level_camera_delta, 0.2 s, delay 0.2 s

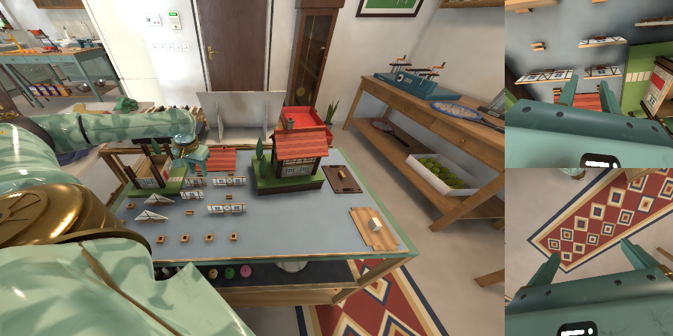R 476 290 -275, 1 100 0, 35 0 94, 110. L -199 428 456, 2 99 10, -96 -1 29, 39. Base. Head 39 42. Camera 534, 0 67 74, 100 0 0

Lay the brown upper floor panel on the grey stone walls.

R500500500 L597504462506524497509 B500500500
